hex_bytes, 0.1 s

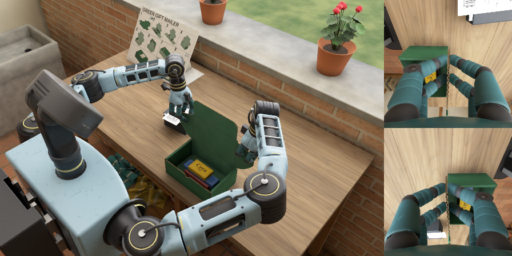R 185 869 772, -11 99 11, -68 0 -74, 0, tips 19 -9 128, 19 5 127, -19 7 127, -19 -7 128. L -35 870 975, 12 99 -10, 68 -1 74, 0, tips 19 7 129, 19 -6 129, -19 -7 129, -19 6 129. Base. Camera 1045, 0 69 72, 100 0 0

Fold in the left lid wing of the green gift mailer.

8028367FF8248018E7FFF8008008008008008008008008008008008008037DD8007DD802719FFF800800800800800800800800800800800800800800800
